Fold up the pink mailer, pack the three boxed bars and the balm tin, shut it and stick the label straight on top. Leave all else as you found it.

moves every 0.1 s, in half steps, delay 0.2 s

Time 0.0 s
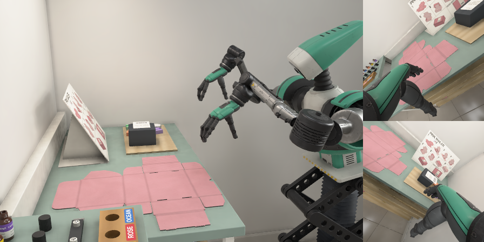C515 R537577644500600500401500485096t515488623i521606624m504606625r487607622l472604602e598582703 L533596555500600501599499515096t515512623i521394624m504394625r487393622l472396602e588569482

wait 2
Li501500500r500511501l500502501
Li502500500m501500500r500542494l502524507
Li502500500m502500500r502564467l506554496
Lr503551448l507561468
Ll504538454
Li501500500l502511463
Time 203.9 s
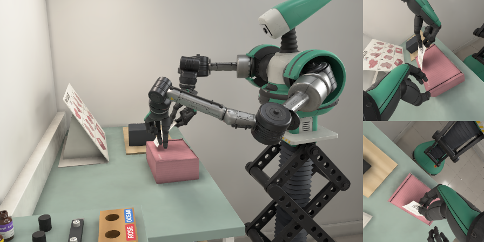C515 R492586569432570481569571516000t515541624i524552625m506552625r490543556l478542551e520543652 L485593530505600501524500403026t515474624i524433625m506432625r490460566l479461560e562566491

R523526504 L491504540e486496514
R528532507 L487504552
R529538508 L487504552
R524542506 L487510552
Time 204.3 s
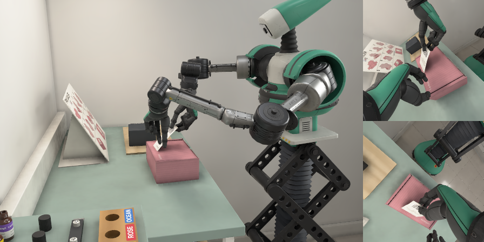C515 R494591570432570480569571516000t515541624i524552625m506552625r490543556l478542551e520546654 L483593535505600501524500403026t515474624i524433625m506432625r490460566l479461560e561566493

R518540504 L489510549
R511536502 L489510549
R510530503 L488512554
R505516502 L486524565
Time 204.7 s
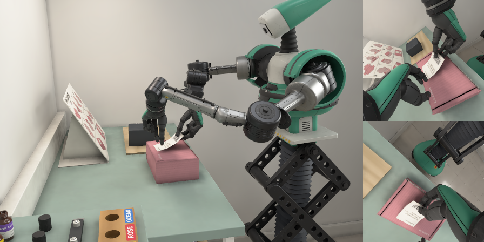C515 R499599571432570480569571516000t515541624i524552625m506552625r490543556l478542551e521550656 L481595545505600501524500403026t515474624i524433625m506432625r490460566l479461560e557567498

L484534572
L488538560
L491536540
L496530518
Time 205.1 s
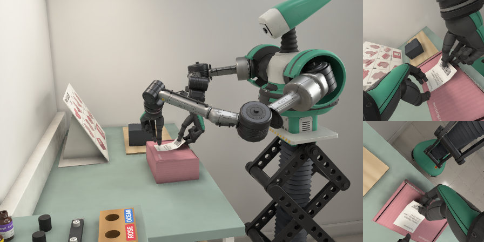C515 R500603572432570480569571516000t515541624i524552625m506552625r490543556l478542551e521552656 L477601560506600501524500403026t515474624i524433625m506432625r490460566l479461560e552569507

L500522504
hold
L501508497
hold
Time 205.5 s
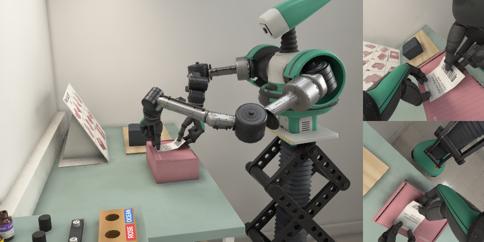C515 R500603572432570480569571516000t515541624i524552625m506552625r490543556l478542551e521552656 L476606564505600501524500403026t515474624i524433625m506433625r490460566l479461560e552571509

Lt500499500
Rt502509497i499496499m499495497
Rt501503499i500499500m500498499
Rt500499500i500501500m500501500
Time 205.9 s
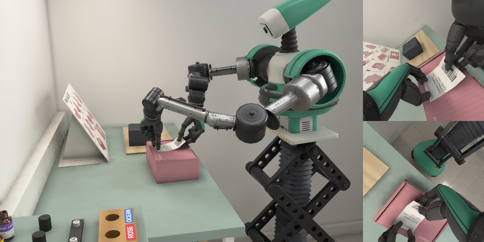C515 R500603572432570480569571516000t515541624i524552625m506552625r490543556l478542551e521552656 L476606564505600501524500403026t515474624i524433625m506433625r490460566l479461560e552571509

Rt500499500m500501500 Lm500499501
Rt500498500i500502500m500502500
Rt500498500i500502500m500503500 Lm501499502
Rt500494500i500506500m500507500r500499501l500499501
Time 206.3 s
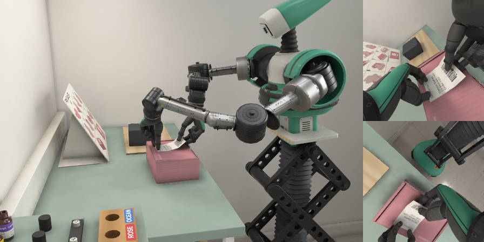C515 R500603572432570480569571516000t515540624i524553625m506553625r490543556l478542551e521552656 L476606564505600501524500403026t515474624i524433625m506433625r490460566l479461560e552571509

Rt500491500i500510500m500512500r500499502
Rm500512500r500498506l501498505
R502500499m500510499r500499504l501499504 Lm500497502
Rt500498500r500497504l501499506
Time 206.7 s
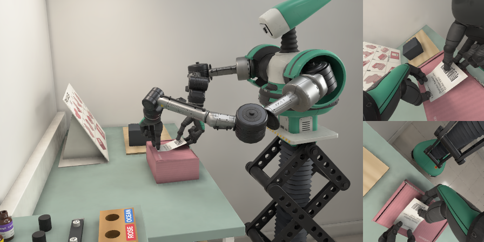C515 R500603572432570480569571516010t515534624i524559625m506560625r490542557l478541551e521552656 L476606564505600501524500403025t515473624i524433625m507434625r490460566l479461560e552571509

Rm500507501r500499505 Lt500501500
R504502500m500507502l500499504
R516500503m500507503r500501503l500500502
R531496508t500496500i500503500m500510503 Lm500496502
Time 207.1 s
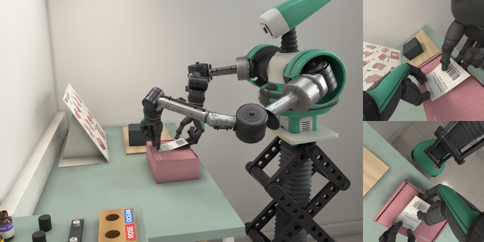C515 R500603572432570480569571516020t515530624i524564626m506564623r490540564l479539558e521552657 L476606564504600502524500403025t515474624i524433625m507434625r490460566l479461560e552571509

R547478517t500493500i500506500m500513502r500500501
R552456530t500496500i499503499m500503500
R535442549t500494500i499507499m500500499
R514440565t500497500i499506500m500497499e510468560 L501506497t500501500i500498500m500494501
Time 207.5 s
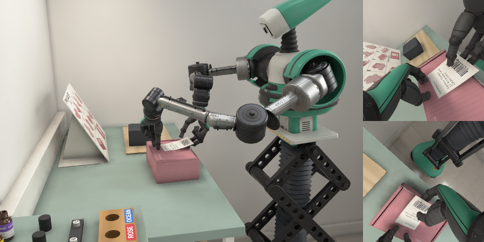C515 R506601574432570480569571516029t515527624i524567626m506574626r490540566l478539560e521552658 L476606564504600502524501403026t515474624i524433625m506433625r490460566l479461560e552571509

R498442575t500494500i500509500m500501500 L504498499499502498500
R491444578t500496500 L513488501501504497500
R487446580t500495500i500507500m500504500 L530488506m500495502e513502478
R485448580 L541498508m500501500e521508471
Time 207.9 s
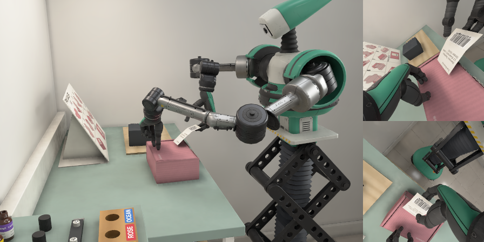C515 R511589586432570480569571516038t515521624i523575625m506573625r490540566l478539560e523546670 L477606564505600501523500403028t515475624i524432625m506431625r490460566l479461560e552571509

R482452582t500496500i500505500m500504500 L533512507500500500500m500503499
R480458576 L514518503m500504499
R484476549 L503514501
R492492518i501500500 L502508499t500502500i500498500m500499500
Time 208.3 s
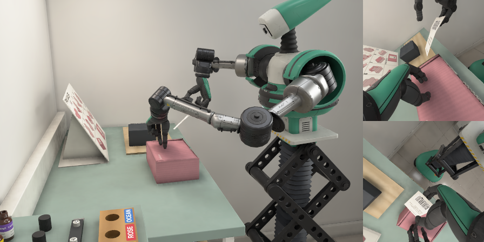C515 R507577605432570479569571515050t515516624i523582625m506578625r490540566l478539560e532542689 L483606565505600502522501403030t515475624i524431626m506429626r490460566l479461560e556573504

Ri501499501 L506496498
Ri500498501 L512486498i500499500
Ri500497501 L529486504
Ri500497500 L542496510
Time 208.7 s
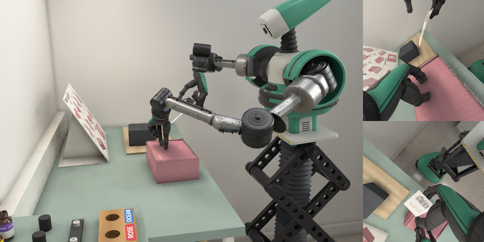C515 R505576609432571480569571516052t515515624i524583625m506579625r490540566l478539560e533542691 L484606566505600502522501403032t515476624i524429626m506430625r490460566l479461560e556573504

L533512509
Ri500498499 L514520503
L502516499
L499506498t500502500i500498500m500498501
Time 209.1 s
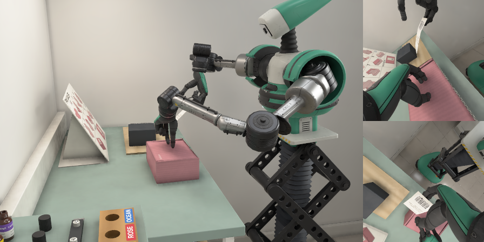C515 R506575609432570480569571516050t515514624i524580626m506579625r490540566l478539560e533542691 L490606567505600502522501402032t515477624i524429626m506429625r490460566l479461560e559575501

L504494499m500498501
L511484500i500499500
L528486507
Ri499501501 L542496510
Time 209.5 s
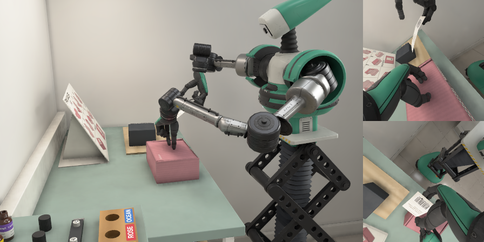C515 R505576609432571480569571516050t515514624i524578625m506579625r490540566l478539560e533542691 L491606567505600502522501402035t515478624i524428626m506428625r490460566l479461560e560575500

L533512507
L514520503
L503518501
L499502498t500502500i500497500m500497500
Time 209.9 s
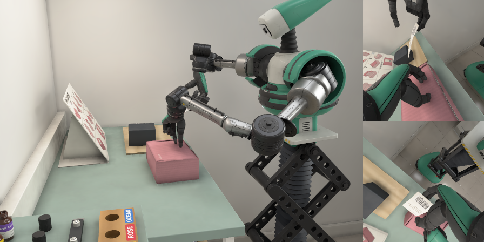C515 R506575609432571480569571516050t515514624i523580626m506579625r490540566l478539560e533542691 L497605569505600502522501402036t515479624i524428626m506428626r490460566l479461560e563577498

Ri501500499 L500470489t500503500m500495501
L502434476
L501422457i500498500m500498500
L500432438t500502500
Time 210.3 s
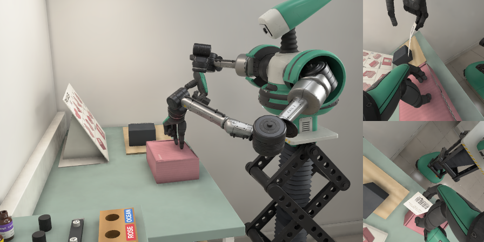C515 R505576609432571480569571516050t515514624i523579626m506579625r490540566l478539560e533542691 L498605568506600502522501402039t515480624i524426626m506426625r490460566l479461560e563577497

L497448424
L494458415e518470468
L492472411
L493480408i500499500m500499500
